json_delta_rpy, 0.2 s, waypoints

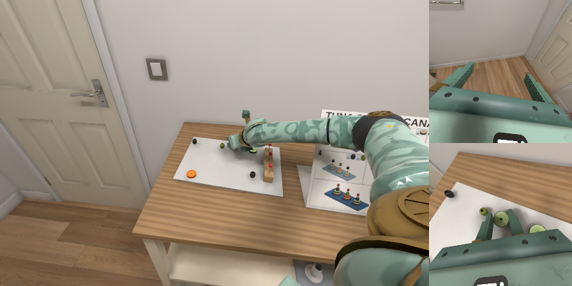R 574 -515 40, 68 -19 -71, -26 -97 1, 32. L 281 573 324, 82 39 -43, 37 -92 -12, 110. Base. Head -38 38. Camera 123 -54 539, 62 -49 -61, -62 -78 0

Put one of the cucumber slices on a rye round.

{"right": {"position": {"x": 0.4, "y": 0.5, "z": 34.4}, "rotation": {"roll": 0.1, "pitch": 0.0, "yaw": 1.0}, "grip": 0.26}, "left": {"position": {"x": -0.2, "y": -0.1, "z": 0.1}}, "base": {"forward": 0.2, "left": 0.2, "turn_left": 0.0}}
